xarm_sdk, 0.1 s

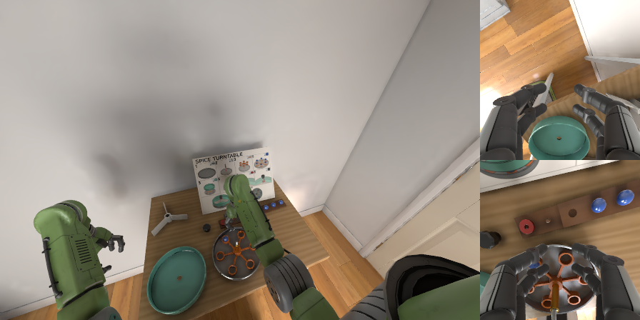R 516 -89 69, 0 0 -100, -9 -100 0, 37, tips 18 -26 147, 18 27 147, -18 27 147, -18 -26 147. L 451 396 118, 0 0 -100, 94 -34 0, 42, tips 19 29 146, 18 -29 146, -18 -29 146, -18 29 146. Base. Camera 118 -16 754, 77 -16 -61, -20 -98 0
right.set_servo_cartesian([515.5, -89.1, 69.3, -180.0, 0.1, -5.2])
right.set_gripper_position(249)
right.move_thumb(18.4, -26.4, 146.7)
right.move_index(18.4, 26.5, 146.8)
right.move_middle(-18.4, 26.7, 146.8)
right.move_ring(-18.4, -26.0, 146.8)
left.set_servo_cartesian([450.5, 396.5, 118.4, -179.8, 0.4, 70.3])
left.set_gripper_position(283)
left.move_thumb(18.7, 28.9, 146.4)
left.move_index(18.4, -29.1, 146.3)
left.move_middle(-18.4, -29.0, 146.4)
left.move_ring(-18.4, 29.3, 146.4)
base.move(0.0, 0.0, 0.0)

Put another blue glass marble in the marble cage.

right.set_servo_cartesian([546.2, -126.7, 72.1, -180.1, -0.1, -14.6])
right.set_gripper_position(247)
right.move_thumb(18.4, -26.3, 146.7)
right.move_index(18.4, 26.9, 146.8)
right.move_middle(-18.4, 26.3, 146.5)
right.move_ring(-18.4, -25.7, 146.2)
left.set_servo_cartesian([450.4, 396.5, 118.4, -179.8, 0.3, 70.3])
left.set_gripper_position(287)
left.move_thumb(18.7, 29.1, 146.5)
left.move_index(18.4, -29.7, 146.5)
left.move_middle(-18.4, -29.4, 146.4)
left.move_ring(-18.4, 29.7, 146.4)
